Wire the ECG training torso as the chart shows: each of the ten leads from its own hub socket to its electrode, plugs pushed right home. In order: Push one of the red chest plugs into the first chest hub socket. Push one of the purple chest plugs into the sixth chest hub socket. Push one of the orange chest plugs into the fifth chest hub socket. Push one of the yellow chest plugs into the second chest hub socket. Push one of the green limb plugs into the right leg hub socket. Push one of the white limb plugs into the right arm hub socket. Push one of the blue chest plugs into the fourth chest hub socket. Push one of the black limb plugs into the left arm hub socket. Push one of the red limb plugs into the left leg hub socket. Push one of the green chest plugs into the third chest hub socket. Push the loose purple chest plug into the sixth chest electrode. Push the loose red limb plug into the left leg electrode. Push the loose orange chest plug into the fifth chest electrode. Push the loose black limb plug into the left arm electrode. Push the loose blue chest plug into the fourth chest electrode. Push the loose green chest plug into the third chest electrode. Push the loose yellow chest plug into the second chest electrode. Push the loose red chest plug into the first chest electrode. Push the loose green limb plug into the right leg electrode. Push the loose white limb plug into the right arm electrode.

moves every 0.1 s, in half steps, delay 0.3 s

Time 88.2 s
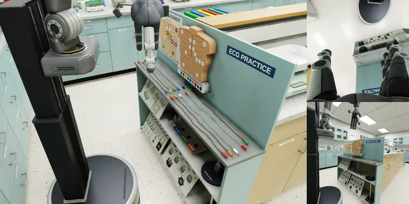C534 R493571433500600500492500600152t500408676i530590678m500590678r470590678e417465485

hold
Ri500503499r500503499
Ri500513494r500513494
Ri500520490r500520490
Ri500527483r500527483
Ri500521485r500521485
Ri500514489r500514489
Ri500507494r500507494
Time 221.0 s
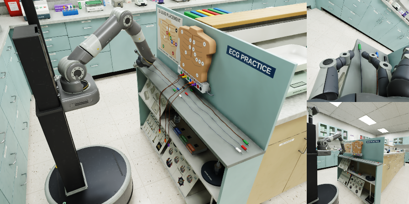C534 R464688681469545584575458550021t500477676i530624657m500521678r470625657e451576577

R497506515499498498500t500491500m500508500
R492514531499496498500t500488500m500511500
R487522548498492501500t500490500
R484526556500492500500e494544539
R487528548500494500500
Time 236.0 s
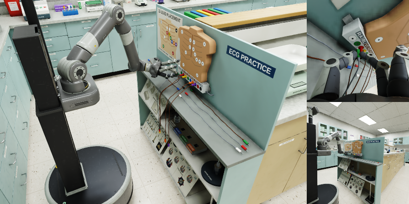C534 R529677605597519487511414450004t500486675i530613667m500514677r470626655e440572584

hold
hold
hold
hold
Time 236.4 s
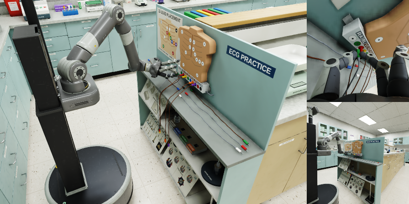C534 R529677605597519487511414450004t500486675i530613667m500514677r470626655e440572584

hold
hold
R504500503
R507500505
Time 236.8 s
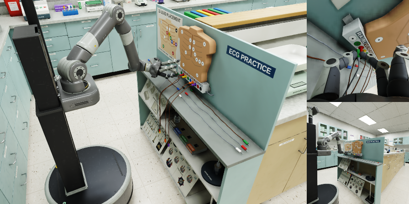C534 R529677605597519487511414450004t500486675i530613667m500514677r470626655e440572584

R509500504
R509498504
R509498504
R509500504
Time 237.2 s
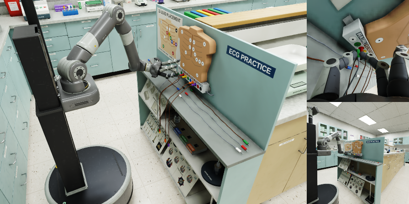C534 R530678606597519487511414451004t500486675i530613667m500514677r470626655e440573584

R509500504
R508500503
R508500503
R505500502
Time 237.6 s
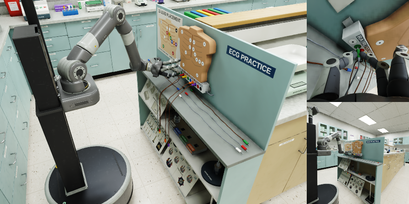C534 R532677607597519487511414450004t500487675i530613667m500514677r470626655e441573584

hold
hold
hold
hold
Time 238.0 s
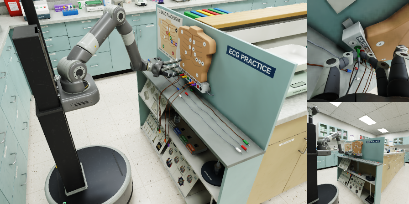C534 R533677607597519487511414451004t500487675i530613667m500514677r470626655e441574584

hold
R503500501
R508500503
R511500503
R512500505
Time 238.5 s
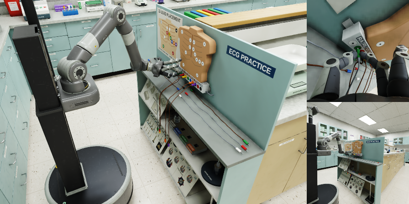C534 R533677607597519487511414451004t500487675i530613667m500514677r470626655e441574584

R517500507
R520500508
R520500508
hold
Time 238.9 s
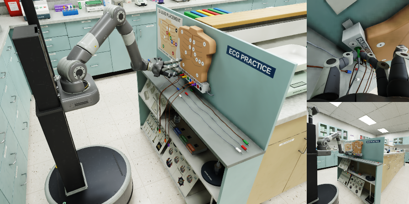C534 R534677607597520487511414450004t500487675i530613667m500514677r470626655e441574584

hold
hold
hold
R511500503t500517492i500504497m500472486
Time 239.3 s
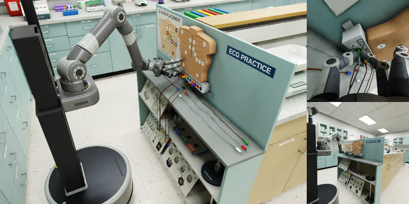C534 R535677608597520487511414450004t500487674i530613667m500515677r470626655e442575584

R508500503t500504499i500501499m500493498
R505500502t500499500i500501500m500501500
R503498501t500497500m500501500
R484494499t500496500i500501499m500502500
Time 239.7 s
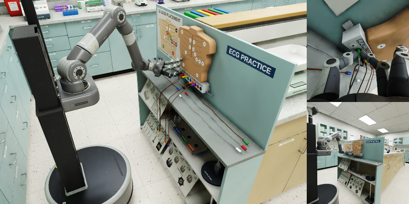C534 R535677608597519487511414450006t500487675i530612668m500516677r470626655e442575584

R461488495501500502500t500496500i500499501m500503500
R443468482507506501500t500496500
R438448465515514499500t500495500i500506495r500499501e462446479
R449442441520522499500i500509493e467442468
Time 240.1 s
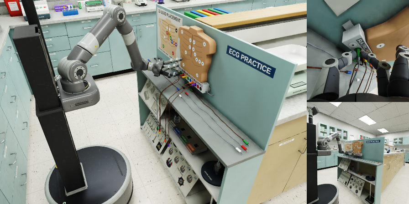C534 R531676608597520487511414450012t500483675i530613667m500518678r470626655e439572584

R467448420521526498500t500497501i500506495
R493466404521526498500t500498501i500505496
R511482397519524497500i500506494
R523492393517522498500i500506495m500501500
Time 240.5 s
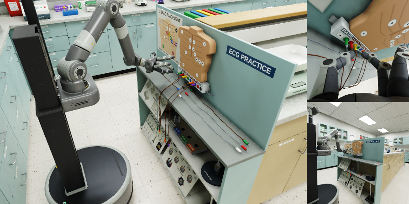C534 R520665595595522477503422438018t500479675i530618663m500520678r470625656e432560578

R525496392514522497500
R524496395514522497500e519488463
R524498395515520499500e521486458
R526498394515520499500e517486459
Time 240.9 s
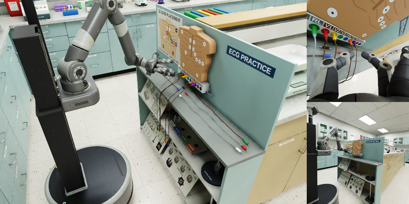C534 R524662572591524465490431428020t500477676i530625657m500521678r470625656e433555570

R524498395515520499500e515488460
R524498395515520499500e517490459
R527498396515520499500e517490459
R534502396514522497500e523498463
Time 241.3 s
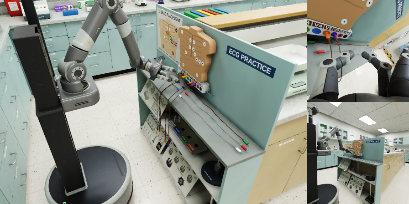C534 R529662548585528454478440423020t500477676i530625657m500521678r470625656e437552561

R541508402516522496500
R551516408516524496500
R558520413515524494500
R565524418515524494500
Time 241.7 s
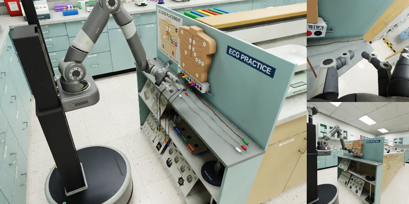C534 R536663525577532445464451421020t500477676i530624657m500521678r470625656e443551553

R567528422515524494500
R567528422515524494500e554540469
R569528421517524493500
R568528419517524493500
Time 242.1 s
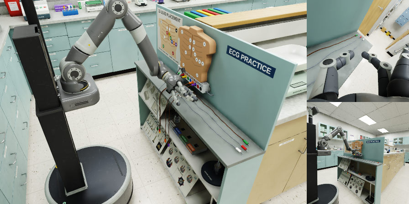C534 R550668506567536435447462425020t500477676i530624657m500521678r470625656e454559548

R567528422517524493500
R567526422515524494500
R569526421515524494500
R568528423517524493500
